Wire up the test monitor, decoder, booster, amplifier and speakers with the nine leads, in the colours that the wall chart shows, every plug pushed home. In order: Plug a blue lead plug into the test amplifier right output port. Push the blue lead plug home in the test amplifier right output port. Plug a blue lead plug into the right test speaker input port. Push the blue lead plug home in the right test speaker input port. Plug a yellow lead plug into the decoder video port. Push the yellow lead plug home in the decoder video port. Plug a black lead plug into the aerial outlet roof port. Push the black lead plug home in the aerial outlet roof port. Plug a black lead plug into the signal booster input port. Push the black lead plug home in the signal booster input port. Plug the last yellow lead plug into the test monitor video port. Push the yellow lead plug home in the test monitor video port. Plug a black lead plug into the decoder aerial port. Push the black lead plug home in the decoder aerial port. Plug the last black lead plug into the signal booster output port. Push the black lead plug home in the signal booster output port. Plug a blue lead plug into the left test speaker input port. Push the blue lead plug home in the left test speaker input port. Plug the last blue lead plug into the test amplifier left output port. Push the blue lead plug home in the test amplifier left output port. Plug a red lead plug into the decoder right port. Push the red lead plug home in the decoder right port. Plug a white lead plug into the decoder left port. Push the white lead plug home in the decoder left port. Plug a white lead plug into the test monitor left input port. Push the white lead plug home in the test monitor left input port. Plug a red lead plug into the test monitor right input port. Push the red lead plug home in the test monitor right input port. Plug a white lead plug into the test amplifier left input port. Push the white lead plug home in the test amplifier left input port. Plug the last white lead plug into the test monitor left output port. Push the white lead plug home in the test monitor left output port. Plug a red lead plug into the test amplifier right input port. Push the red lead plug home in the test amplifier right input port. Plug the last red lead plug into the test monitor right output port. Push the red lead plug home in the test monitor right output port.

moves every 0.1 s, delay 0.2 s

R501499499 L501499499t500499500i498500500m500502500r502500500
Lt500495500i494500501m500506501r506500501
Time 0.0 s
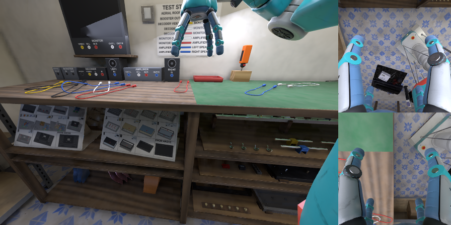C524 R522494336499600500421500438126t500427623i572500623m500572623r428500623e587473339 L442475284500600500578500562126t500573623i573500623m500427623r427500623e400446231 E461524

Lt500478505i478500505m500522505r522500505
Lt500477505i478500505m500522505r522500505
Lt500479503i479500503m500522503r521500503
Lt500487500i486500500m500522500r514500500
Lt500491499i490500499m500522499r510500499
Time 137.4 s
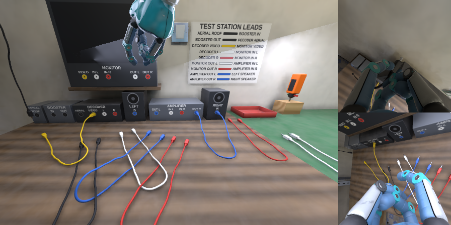C520 R487493326455575548551566445000t500516597i515500623m500484572r485500623e583452292 L375410358489556582504418557000t500484597i510500623m500516572r490500623e389433266 E500520

L483527479494503500500
L493536470491503498500
L499540466490501497500
L501540466490500497500
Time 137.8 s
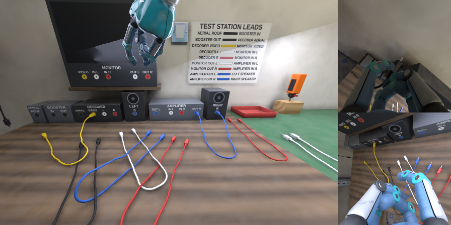C520 R487493326455575548551566445000t500516597i515500623m500484572r485500623e583452292 L367422350491563577506423564000t500484597i510500623m500516572r490500623e378440260 E500520

L502541466492500498500
L502541466495500499500
L502541465497500500500
L502540465498500501500
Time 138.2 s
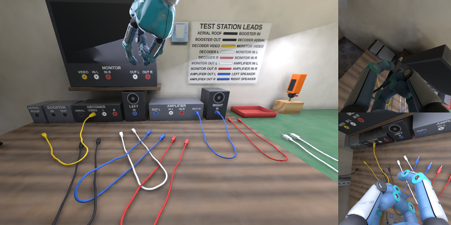C520 R487493326455575548551566445000t500516597i515500623m500484572r485500623e583452292 L367440336492571570504430572000t500484597i510500623m500516572r490500623e366448244 E500520

L502541466499500502500
L502542467499500501500
L501543469498500501500
L500544475498500501500
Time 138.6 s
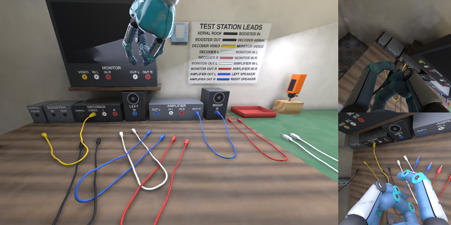C520 R487493326455575548551566445000t500516598i515500623m500484572r485500623e583452292 L368459322489572568505432573000t500484597i510500623m500516572r490500623e362448220 E500520

L496546492499500501500
L492548508499500502500
L489547520
L489545525499500502500
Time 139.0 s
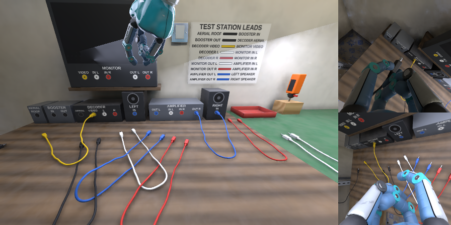C519 R487493326455575548551566445000t500516597i515500623m500484572r485500623e583452293 L366479318487573567506433574000t500484597i510500623m500516572r490500623e363446211 E500520

L488543527499499502500
L488543527499499502500
L488544527
L489544526499500502500e498519531
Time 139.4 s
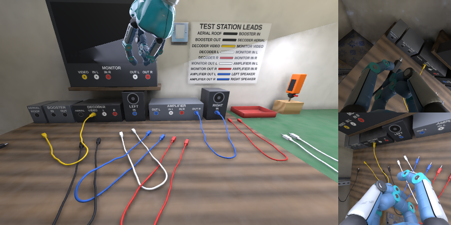C520 R487493326455575548551566445000t500516597i515500623m500484572r485500623e583452292 L361499329485574565507435576000t500484597i510500623m500516572r490500623e360452223 E500520

L489543526
L489542527500499502500
L488545526499499502500
L488544526499499502500
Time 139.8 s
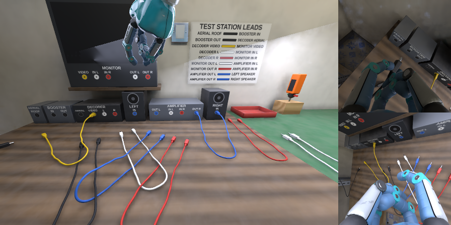C520 R487493326455575548551566445000t500516597i515500623m500484572r485500623e583452292 L356518341483575564508436576000t500484597i510500623m500516572r490500623e360462237 E500520

L489543526
L490541526
L492534524
L494527521
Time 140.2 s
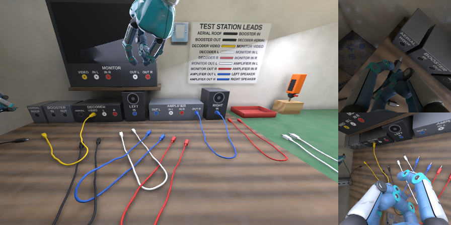C520 R487493326455575548551566445000t500516597i515500623m500484572r485500623e583452292 L351537353482575563508437577000t500484597i510500623m500516572r490500623e363475251 E500520

L497518518
L499512513
L500505507
hold
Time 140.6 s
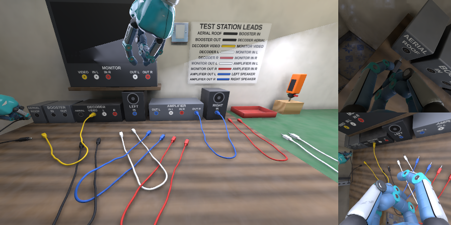C520 R487493326455575548551566445000t500516598i515500623m500484572r485500623e583452292 L349547361482575563508437577000t500484597i510500623m500516572r490500623e368483259 E500520

hold
hold
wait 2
L500498501
L500497503
